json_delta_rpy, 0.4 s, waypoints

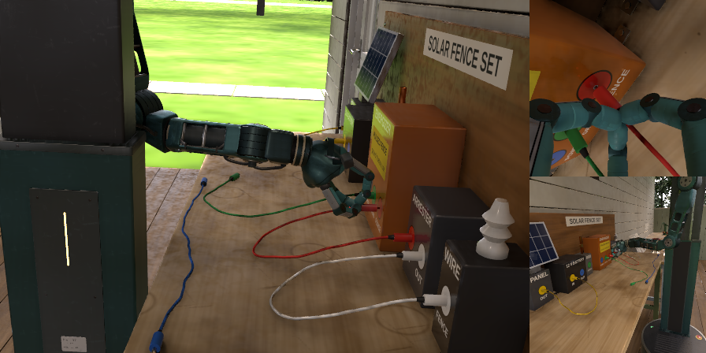R -34 -526 74, 2 -68 -73, -2 73 -68, 1, tips 0 -5 133, 9 5 137, -9 5 138. Base. Camera -1057 -337 469, 95 0 -32, 2 -100 5

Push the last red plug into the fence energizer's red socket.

{"arm": {"position": {"x": -0.8, "y": -10.8, "z": 0.8}, "rotation": {"roll": -0.1, "pitch": 0.0, "yaw": 0.0}, "grip": 0.05, "thumb": {"thumb_x": 0.0, "thumb_y": 11.9, "thumb_z": -9.0}, "index": {"index_x": -21.0, "index_y": -12.0, "index_z": -21.0}, "middle": {"middle_x": 23.0, "middle_y": -13.0, "middle_z": -23.0}}}
